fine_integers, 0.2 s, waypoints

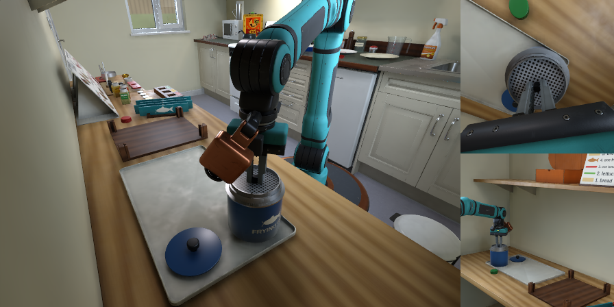R 700 1 142, 0 0 -100, -26 97 0, 13. Camera 1075 169 440, -74 -45 -51, -51 86 -2
69963,145,14207,-4109,31121,-9,1264

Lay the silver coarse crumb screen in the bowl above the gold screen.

69919,113,12784,-4105,31112,-11,0
